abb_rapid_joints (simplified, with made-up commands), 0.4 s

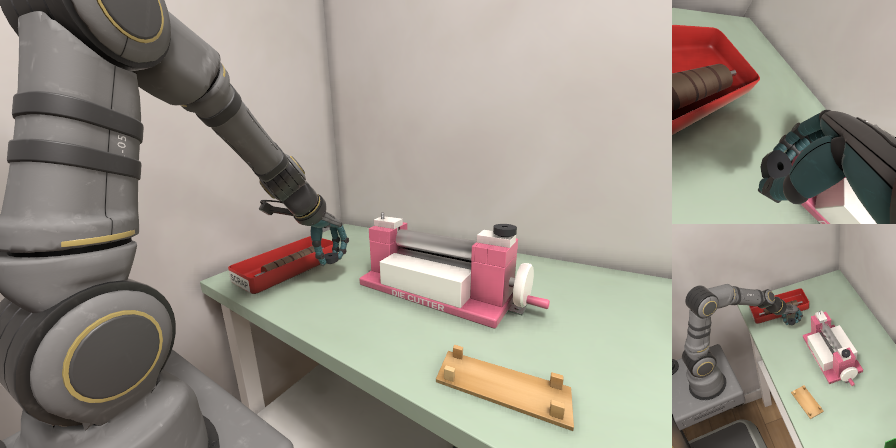R joints -7 9 11 121 -46 20 60, 487 104 63, 2 0 -100, 100 -6 2, 28, tips 12 16 104, 18 56 105, 4 57 105. Torso joints 498. Base. Camera 21 -308 313, 74 62 -28, 62 -78 -8
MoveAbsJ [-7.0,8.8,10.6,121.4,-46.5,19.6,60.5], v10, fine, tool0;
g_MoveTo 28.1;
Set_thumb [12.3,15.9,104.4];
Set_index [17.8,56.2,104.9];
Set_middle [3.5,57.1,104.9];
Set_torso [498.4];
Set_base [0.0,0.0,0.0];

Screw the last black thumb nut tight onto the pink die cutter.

MoveAbsJ [1.3,2.4,12.9,106.7,-17.5,32.4,25.0], v300, fine, tool0;
g_MoveTo 12.3;
Set_thumb [13.3,29.0,102.4];
Set_index [16.8,47.2,102.9];
Set_middle [3.6,52.1,103.9];
Set_base [0.0,-0.1,0.0];
